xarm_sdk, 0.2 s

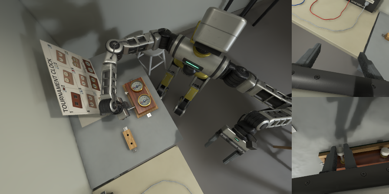R 486 -175 833, -31 18 -94, -47 -88 -1, 16. L 444 296 954, 81 -13 -58, -17 -99 0, 87. Base. Camera 591 1 1578, -29 -17 -94, -55 83 2
right.set_servo_cartesian([486.2, -175.2, 832.8, -179.2, 20.7, -27.9])
right.set_gripper_position(126)
left.set_servo_cartesian([444.0, 295.9, 954.3, -179.5, -54.9, -10.0])
left.set_gripper_position(674)
base.move(0.0, 0.0, 0.0)

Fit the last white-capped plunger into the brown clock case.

right.set_servo_cartesian([482.9, -173.1, 832.7, -179.4, 20.7, -28.0])
right.set_gripper_position(78)
left.set_servo_cartesian([444.0, 295.9, 954.2, -179.5, -54.9, -10.0])
